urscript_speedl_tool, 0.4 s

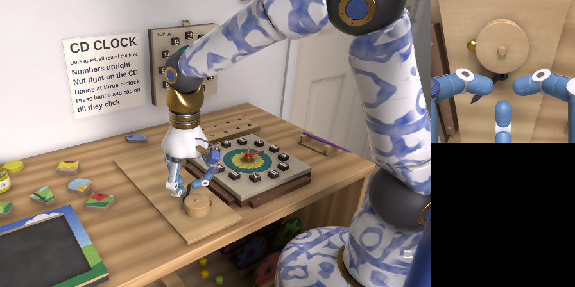R -52 447 654, -1 100 -1, -99 -1 -16, 24, tips 0 -20 132, 17 10 132, -17 10 133. Base. Camera 489, 1 46 89, 100 -3 0

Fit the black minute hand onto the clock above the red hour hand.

speedl(in_tool([-0.002, -0.003, 0.029, 0.00, -0.02, 0.00]), a=5)
rq_move(213)
set_thumb([0.000, 0.000, 0.000])
set_index([0.000, 0.000, 0.000])
set_middle([0.000, 0.000, 0.000])
set_base([0.000, 0.000, 0.000])
